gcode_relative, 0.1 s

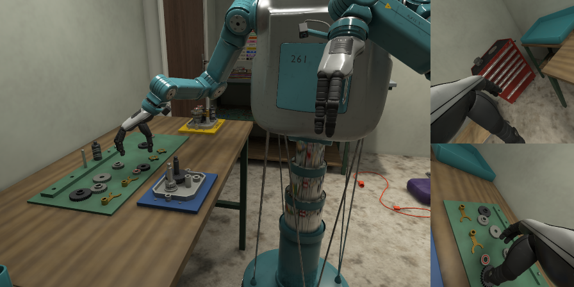R 292 -517 97, 0 -1 -100, 58 -81 1, 72, tips 15 3 125, 24 91 126, 6 91 126. L 468 66 316, 0 0 -100, -100 0 0, 96, tips 15 12 123, 21 -106 124, 4 -106 125. Base. Camera 1014 95 471, -85 -38 -37, -40 91 -2

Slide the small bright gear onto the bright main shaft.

T1 G91 G1 X-4.1 Y-21.3 Z-6.1 A0.2 B0.1 C0.6 S72.8
